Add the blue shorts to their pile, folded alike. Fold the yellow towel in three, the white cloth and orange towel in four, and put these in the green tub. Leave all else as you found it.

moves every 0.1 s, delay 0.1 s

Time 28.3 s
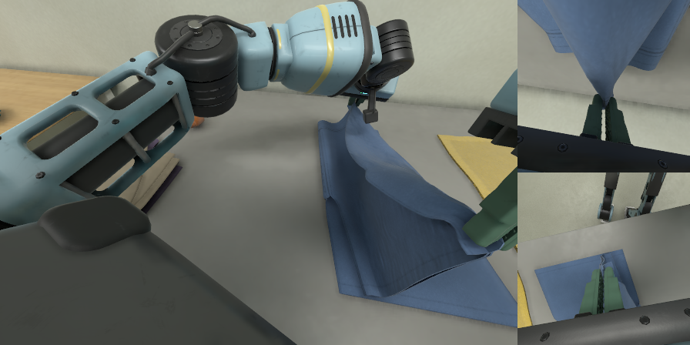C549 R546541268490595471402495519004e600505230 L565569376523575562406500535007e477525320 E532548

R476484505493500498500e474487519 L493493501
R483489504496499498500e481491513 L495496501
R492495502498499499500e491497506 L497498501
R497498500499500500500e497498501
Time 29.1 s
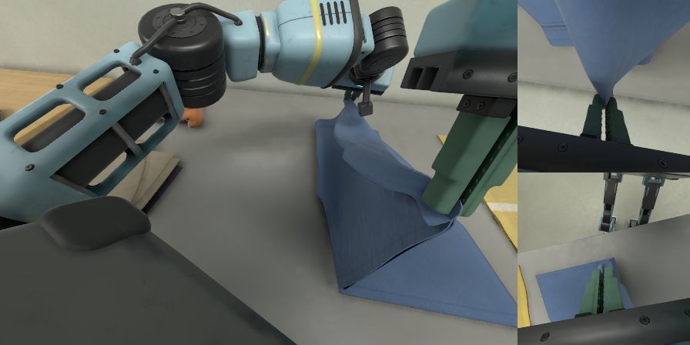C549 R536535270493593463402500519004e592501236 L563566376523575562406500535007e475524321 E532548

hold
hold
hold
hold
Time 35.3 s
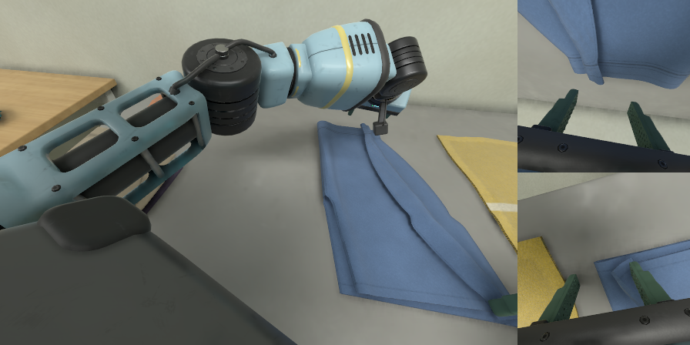C549 R601593257500600500402500519070e625536184 L573575369526578556409500542070e483528317 E532548

R508500502 L470485489495498502500e470482514
R507500503 L467486488495498502500e470480513
R507500504 L465488487496498502500
R506500505 L465489487496498502500
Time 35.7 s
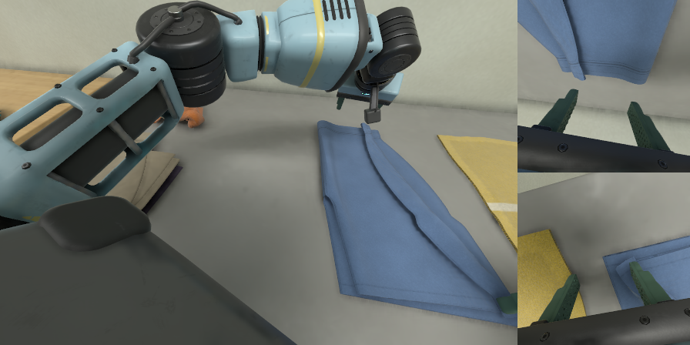C549 R605593259500600500402500519070e625536184 L558568364522583552408500539070e469521323 E532548

R505500506 L466492487495497502500
R503500507 L467493486495497502500
R502500508501499500500 L468495485494498503500
R502500511502499500500e499495508 L469495484493498503500
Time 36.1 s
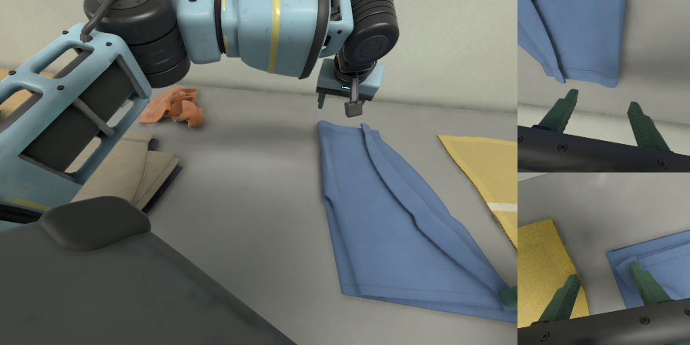C549 R606593261500600500402500519070e625536187 L545565359518586548407500536070e456517327 E532548

R502500515502499499500e499495510 L469497482493497502500
R502500518502499499500 L468497480493497502500
R500500522503499500500 L469498479493498503500e475493501
R501500525503499500500 L469497479493498503500
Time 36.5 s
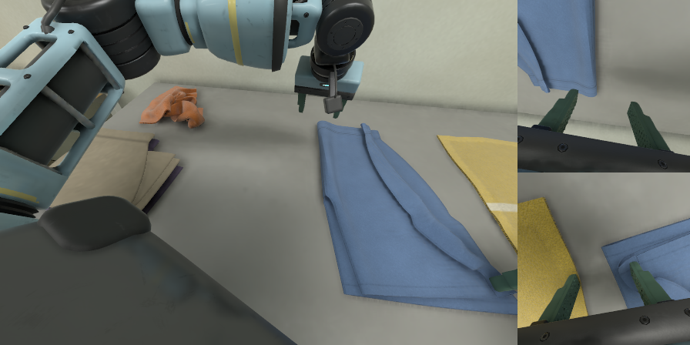C549 R607593268500600503401500517070e625535192 L532563351514591539405500532070e445515328 E532548

R501500526503498499500 L470498478492497503500
R501499528 L472499479492497502500
R501500529502499500500 L476499481493498502500
R501500529503498500500 L478499483493498503500
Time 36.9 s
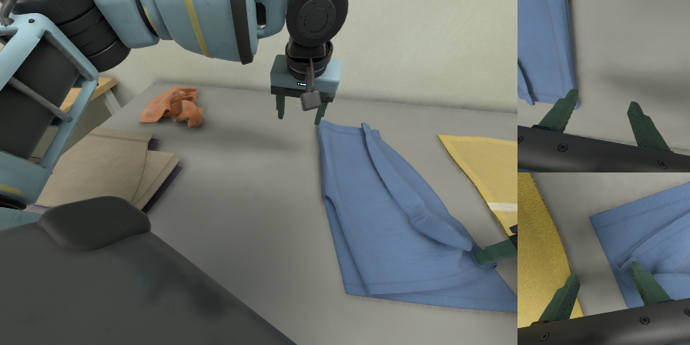C549 R608592279501600506401500515070e623535202 L519562342510595530404501529070e435515329 E532548

R500500529504497499500 L481500484494497502500
R500500530505497499500 L484500486495497501500
R499500532505497499500 L486500488496497501500e490496498
R499500534505497499500 L487500488497496501500
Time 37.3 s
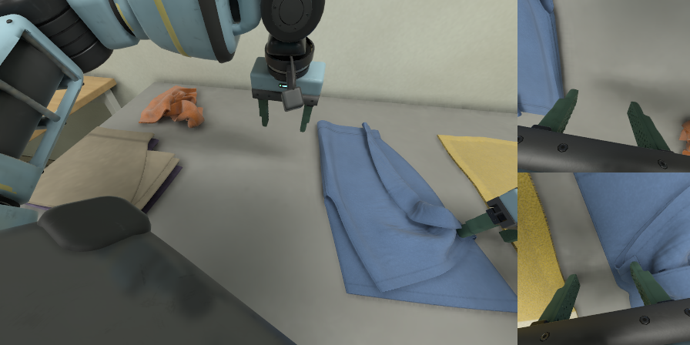C549 R608592292501599512401500511070e620536211 L511562335506597522403500525070e430514328 E532548

R498499535505497500500 L488500488497496501500
R498499535505497500500e489499523 L489500490496497501500
R498500529504498499500 L493500493497498501500
R499500521503498499500 L496500495498498501500
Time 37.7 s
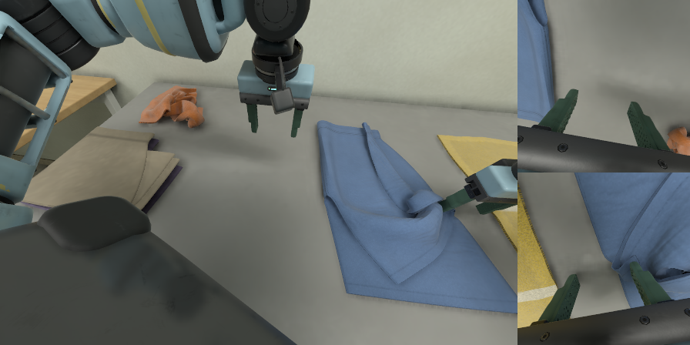C549 R607592307501598519400499506070e616536221 L506562331504598518402500520070e426514328 E532548

R500500511502499500500
hold
hold
hold
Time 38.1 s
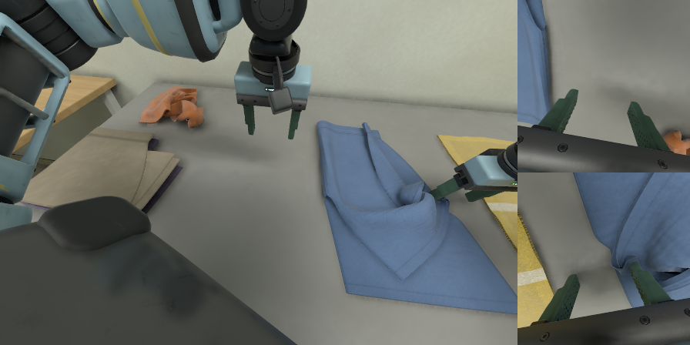C549 R607592311501598521400500505070e615537223 L506562330503598517402500518070e426514328 E532548

hold
R500501492499501500500
R501501484498502500500
R502500477497502500500
R502500472496502500500
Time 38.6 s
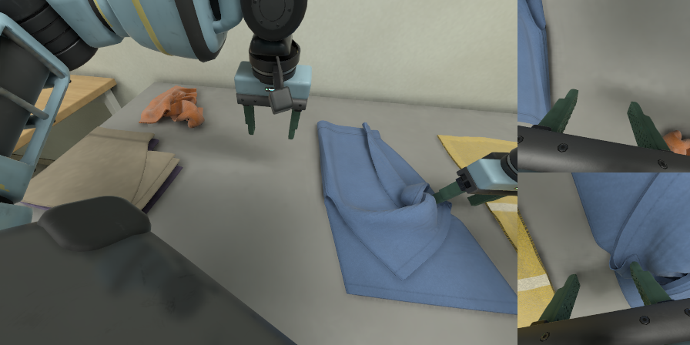C549 R607592306501598519400500507070e617537218 L506562330503599517402500518070e426514328 E532548

R502500469496503500500
R502501469496503501500
R503501469495503501500
R503501469495503501500
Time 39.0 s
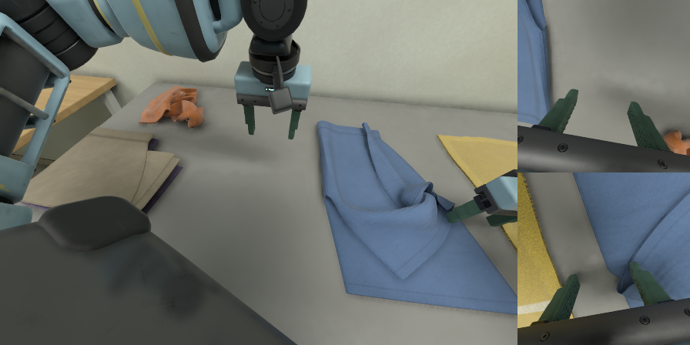C549 R608592293501599513401500511070e621536209 L506562330503599517402500518070e427514328 E532548

R502500469496503500500
R502500469496502500500
R503500469496502500500e506498475
R503501469497502501500e505497475
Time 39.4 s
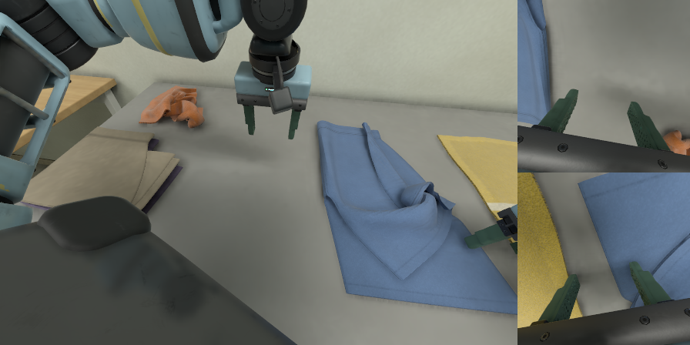C549 R609592280501600507401500514070e624536199 L506562330503599517402500519070e427514328 E532548

R503501469497502501500
R503500469497502501500
R503501469497501501500
R503500470497501500500
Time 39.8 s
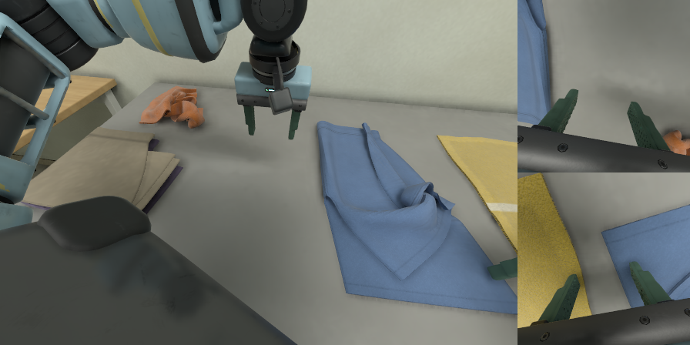C549 R610593266500600503402500517070e625536188 L506562330503599517402500518070e427514328 E532548

R502500476497501500500
R501500484
R501500492
hold
